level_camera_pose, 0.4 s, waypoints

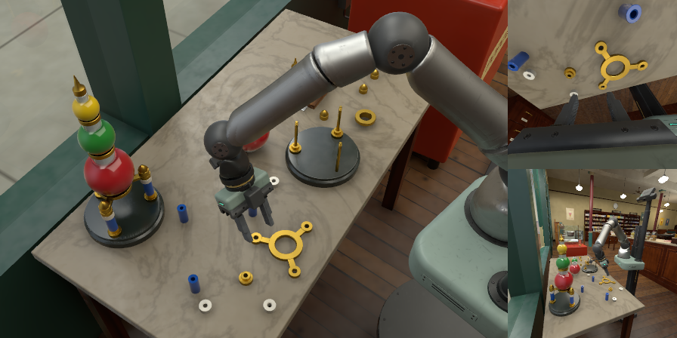R -18 961 634, 27 91 -30, 74 0 67, 50. Base. Camera 1085, -2 77 64, 100 3 0
R495740408527591470574500567050 B500500500

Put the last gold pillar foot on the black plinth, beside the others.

R488757395527591470574500567050
